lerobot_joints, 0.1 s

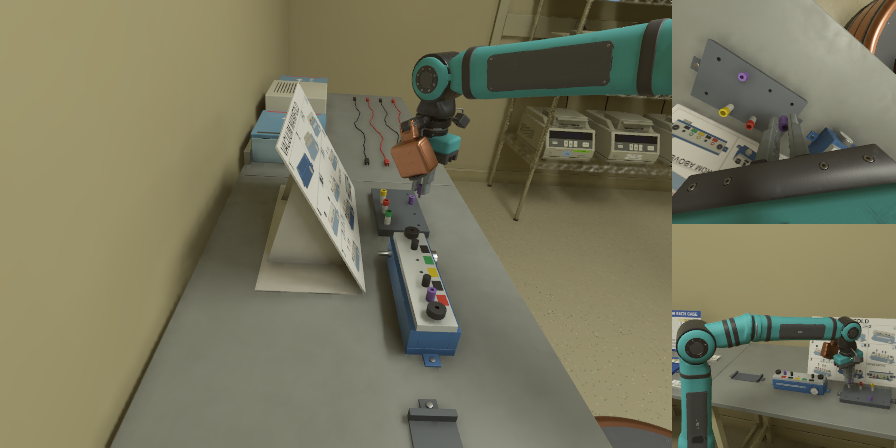R joints 63 7 98 -1 75 -95, 355 -592 106, -1 -1 -100, -53 85 0, 12. Base. Camera 745 104 468, -24 -82 -52, -97 25 6
{"j1.pos": 63.4, "j2.pos": 6.8, "j3.pos": 97.7, "j4.pos": -0.6, "j5.pos": 75.2, "j6.pos": -95.0, "grip.pos": 11, "forward.pos": 0.0, "left.pos": 0.0, "turn_left.pos": 0.0}

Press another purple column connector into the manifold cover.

{"j1.pos": 58.9, "j2.pos": 3.0, "j3.pos": 101.4, "j4.pos": -0.3, "j5.pos": 75.5, "j6.pos": -90.7, "grip.pos": 0, "forward.pos": 0.0, "left.pos": -0.1, "turn_left.pos": 0.0}
